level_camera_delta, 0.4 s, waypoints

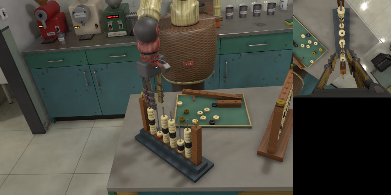R -33 550 821, 0 100 0, -75 0 -66, 35. Base. Camera 781, -7 54 84, 99 12 0

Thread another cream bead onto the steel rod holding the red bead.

R556483548501473500500 B500500500
